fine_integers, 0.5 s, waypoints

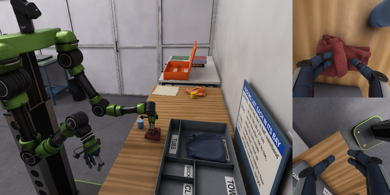R 421 -234 192, 0 0 -100, -91 42 0, 30, tips 0 -24 145, 12 23 147, -12 23 146. L 576 307 37, 0 -1 -100, -5 100 -1, 46, tips 0 32 145, 12 -31 147, -12 -31 147. Base. Camera 840 -819 849, -23 88 -42, 97 24 -5
42094,-23394,19227,-16984,26418,-57,3025,0,-2426,14530,1152,2324,14655,-1151,2296,14637,57632,30742,3725,-848,31382,-80,4633,0,3245,14521,1151,-3114,14714,-1152,-3082,14725,0,0,0

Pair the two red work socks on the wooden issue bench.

42107,-23390,19228,-16984,26417,-52,3024,0,-2445,14527,1151,2384,14645,-1152,2374,14651,57632,30251,7571,-701,31425,746,4519,0,3223,14517,1152,-3097,14650,-1152,-3043,14611,14,10,1
